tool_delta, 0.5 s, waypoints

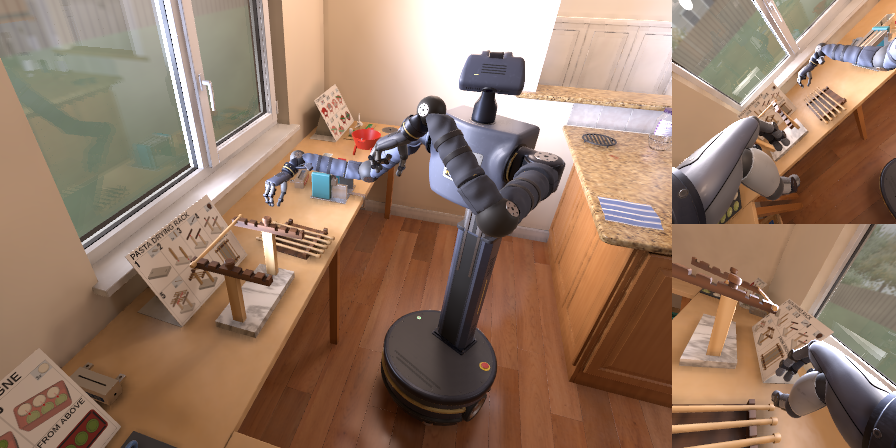R -251 871 1440, -14 89 -42, -71 -39 -59, 21, tips 15 29 124, 24 64 125, 6 65 125, -10 40 66, -21 39 60. L 156 526 1062, 0 100 0, 88 0 -47, 45, tips 15 -17 124, 24 -77 125, 6 -77 125, -10 -40 66, -21 -39 59. Base. Camera 1059, 0 56 83, 100 0 0

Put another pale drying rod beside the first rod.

R516345566511492454501t500500500i500500500m500500500r500500499l501500499 L500500500500500500501t500501500i500499501m500500500r500500500l500500500
